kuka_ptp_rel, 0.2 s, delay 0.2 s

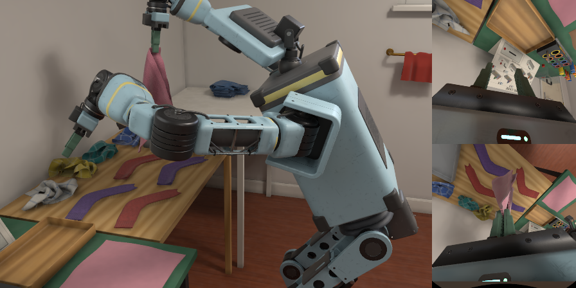R joints 151 -5 -76 20 96 -116 -13, 594 -69 1273, 10 10 -99, -70 71 0, 3. L joints 132 49 -92 88 64 -84 66, 665 370 1067, 54 29 -79, -46 89 1, 48. Torso joints 390. Base. Camera -46 1289 1489, 28 -89 -36, -96 -29 -2

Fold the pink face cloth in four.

R: PTP_REL {A1 -0.02, A2 0.20, A3 0.07, A4 0.50, A5 0.07, A6 -0.01, A7 0.32}
R: GRIP(2.4)
L: PTP_REL {A1 0.03, A2 0.08, A3 0.01, A4 0.12, A5 0.00, A6 -0.03, A7 0.03}
SET_base({forward -0.9, left -26.3, turn_left -0.01})
